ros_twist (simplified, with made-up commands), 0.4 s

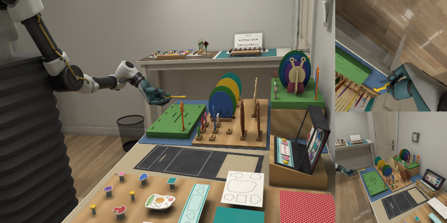R 423 -457 24, 14 -99 -5, -2 5 -100, 0, tips 15 40 123, 24 51 125, 5 53 125, -10 42 56, -22 42 51. Base. Camera -705 -1066 383, 83 45 -31, 45 -89 -9

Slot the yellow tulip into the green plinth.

twist: {linear: {x: -0.017, y: -0.024, z: 0.047}, angular: {x: 0.01, y: -0.33, z: -0.20}}
gripper: {position: 0.000}
thumb: {thumb_x: 0.000, thumb_y: 0.000, thumb_z: 0.000}
index: {index_x: 0.000, index_y: 0.000, index_z: 0.000}
middle: {middle_x: 0.000, middle_y: 0.000, middle_z: 0.000}
ring: {ring_x: 0.000, ring_y: 0.000, ring_z: 0.000}
little: {little_x: 0.000, little_y: 0.000, little_z: 0.000}
cmd_vel: {linear: {x: 0.000, y: 0.000}, angular: {z: 0.000}}
